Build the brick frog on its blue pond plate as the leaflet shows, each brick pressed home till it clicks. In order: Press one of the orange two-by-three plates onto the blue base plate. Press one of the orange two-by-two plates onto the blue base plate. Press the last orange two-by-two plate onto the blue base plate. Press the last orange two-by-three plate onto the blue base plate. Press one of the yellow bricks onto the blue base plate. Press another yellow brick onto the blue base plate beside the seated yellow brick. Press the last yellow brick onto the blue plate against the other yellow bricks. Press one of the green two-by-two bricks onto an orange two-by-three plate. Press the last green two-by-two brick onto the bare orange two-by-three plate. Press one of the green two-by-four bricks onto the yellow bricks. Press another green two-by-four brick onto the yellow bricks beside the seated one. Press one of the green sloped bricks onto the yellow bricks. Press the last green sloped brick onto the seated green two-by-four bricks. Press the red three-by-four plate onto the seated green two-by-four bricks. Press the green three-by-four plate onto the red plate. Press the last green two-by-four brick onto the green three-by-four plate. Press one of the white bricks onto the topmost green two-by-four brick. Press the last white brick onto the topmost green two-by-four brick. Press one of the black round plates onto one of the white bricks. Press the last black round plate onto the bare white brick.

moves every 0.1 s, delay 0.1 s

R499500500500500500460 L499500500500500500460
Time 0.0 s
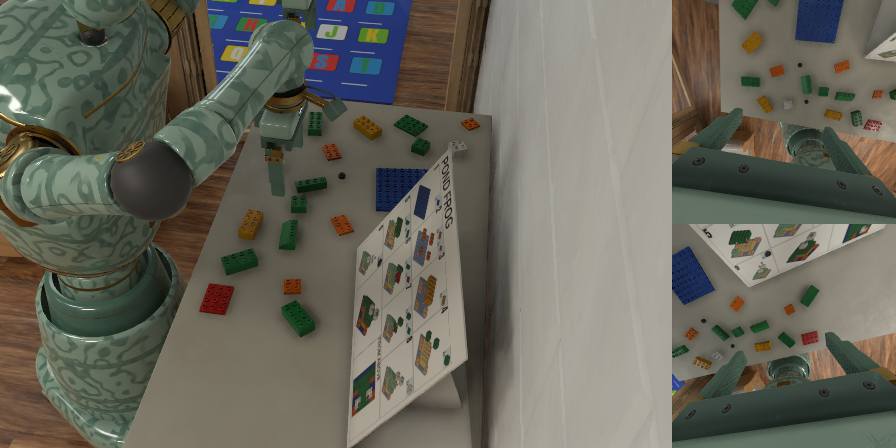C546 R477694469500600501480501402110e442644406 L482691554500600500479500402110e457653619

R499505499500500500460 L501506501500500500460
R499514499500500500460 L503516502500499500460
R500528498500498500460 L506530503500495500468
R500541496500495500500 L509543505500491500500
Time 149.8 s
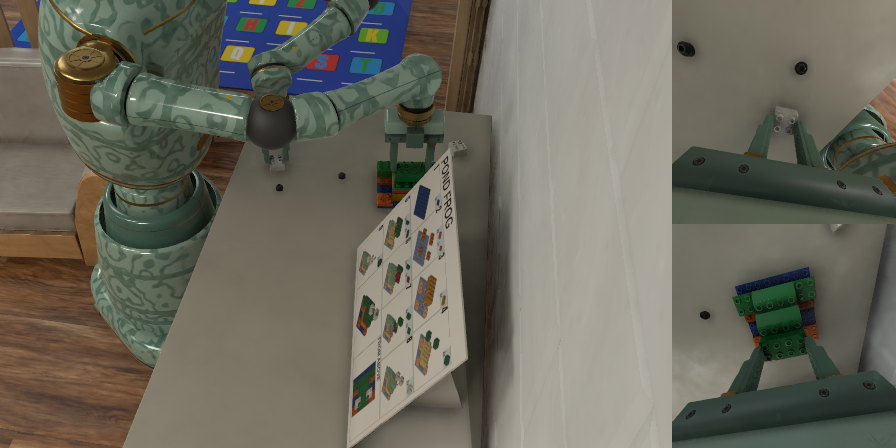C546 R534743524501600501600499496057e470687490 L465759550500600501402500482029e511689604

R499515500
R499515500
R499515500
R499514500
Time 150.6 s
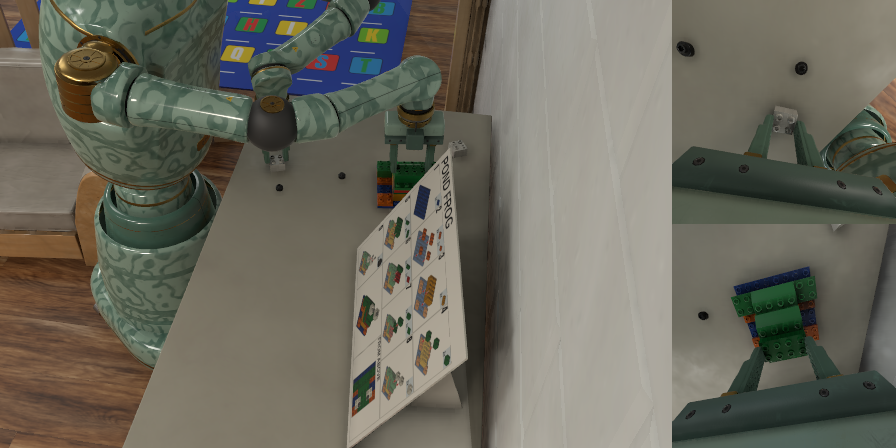C546 R535744524501600501600499496057e470688489 L465759550500600501402500482029e511689604

hold
hold
hold
R499499500500500500511 L499500500500500500471
hold
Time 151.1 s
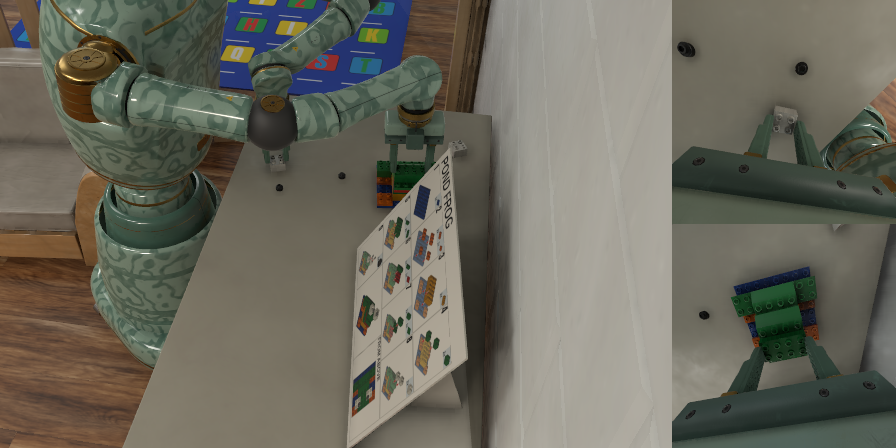C546 R534744524500600501600500496057e470688489 L465759550500600501402500482029e511689604

hold
hold
R499494500
R498484499
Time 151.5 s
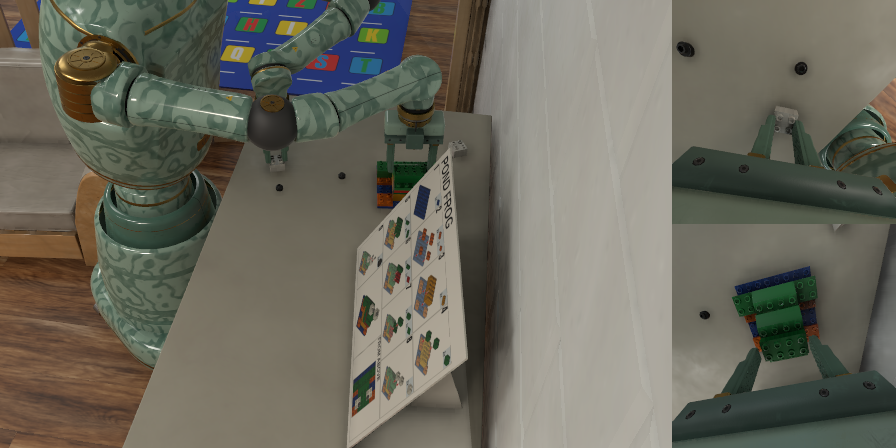C546 R534743524500600501600500496068e470687489 L465759550500600501402500482024e511689603

R489477494
R472477486
R459483478 L500494500
R452492474 L501484500
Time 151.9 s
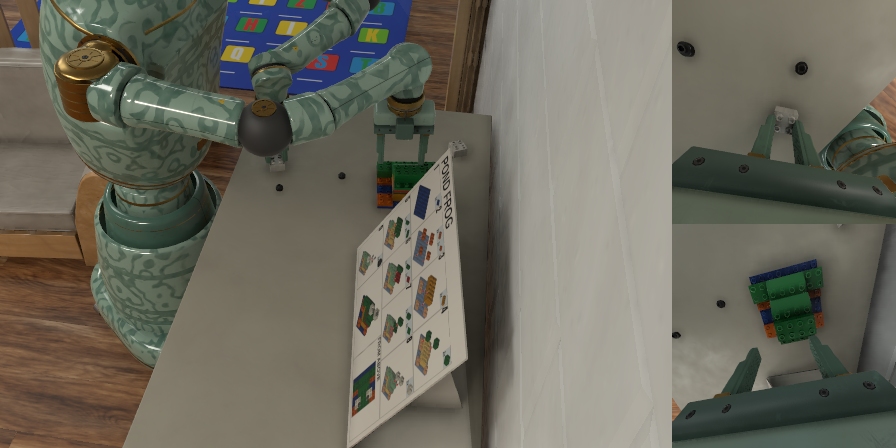C546 R524734518501600501600499496068e466683475 L465758550500600501402500482024e511688604

R449498473e473508450 L509474497500501500500
R448502474 L523468491500503500500
R449505474 L535468486500505500500e503481511
R449506474500500502500 L543472483500505500500e502487509
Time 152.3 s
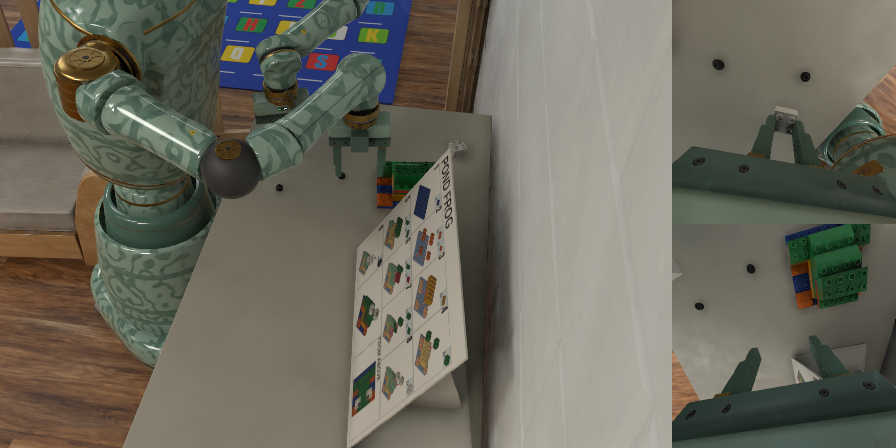C546 R505734508502600501600498496068e456686459 L472747548500600500401500485024e512681605

R449506473 L547477481500505499500e501491506
R449505473 L548480481500505499500e500494502
R450505474 L550482481499505499500
R453505476 L550484481499505499500
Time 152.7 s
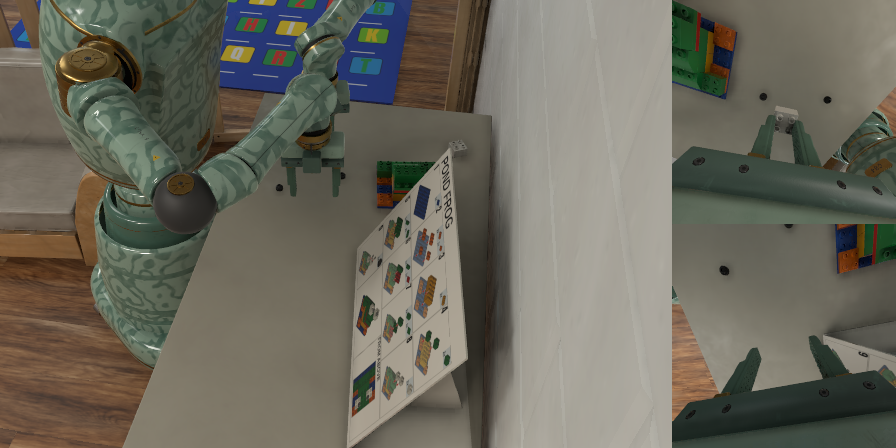C546 R484736497501600501600499496068e440688443 L492738540499600501400499492024e512677608

R461504481 L551486480500505499500
R472503486 L550487480500504499500
R484502492 L548492481499504499500
R493500497 L545499482499504499500
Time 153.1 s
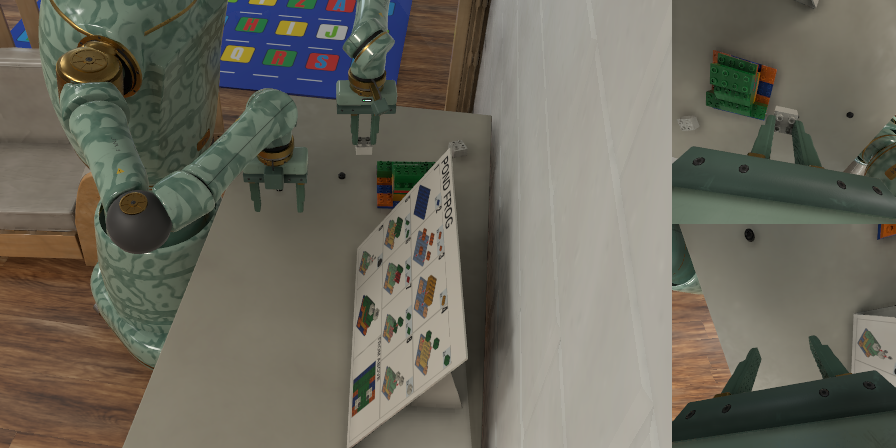C546 R470738490501600501600499496068e425689434 L514732531499600500400499499024e511676603

L534507487500503498500
L517514493500502498500
L505513498
L500507500
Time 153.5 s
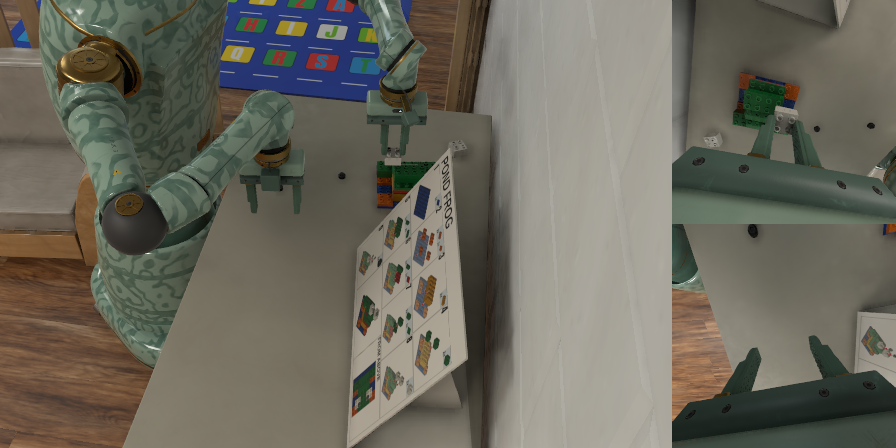C546 R469738489500600500600500496068e423689433 L526736526500600500400500504024e509681596

hold
R500500500
hold
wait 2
L501500498
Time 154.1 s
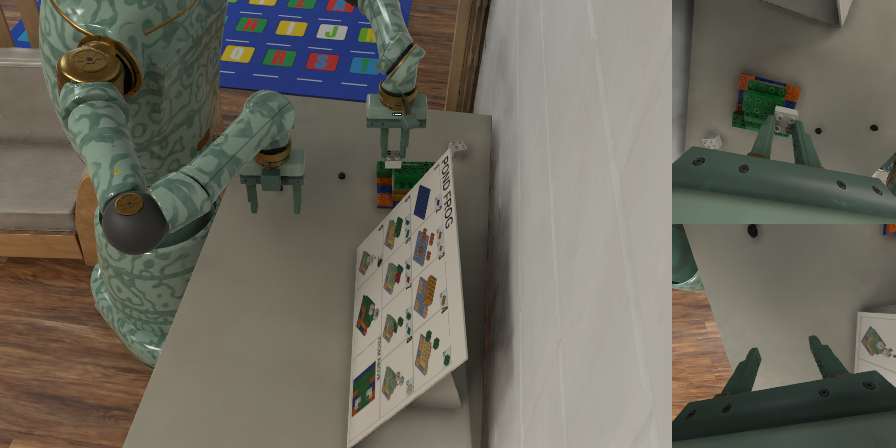C546 R469738489500600500600500496068e423689433 L526736526500600500400500503024e509681596

L503501496501500500500
L502503497
L500505499
L500506501
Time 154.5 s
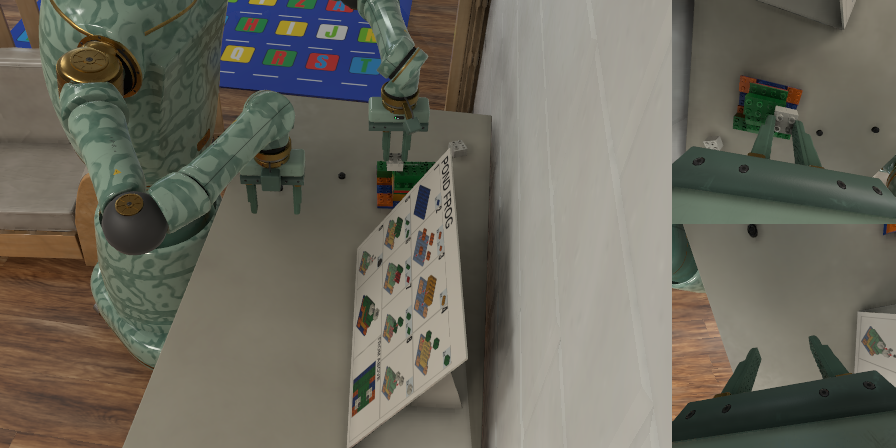C546 R469738489500600500600500496068e423689433 L527738525500600501400500503024e509682594

L500506501
L500503499
L500501497
L499501499
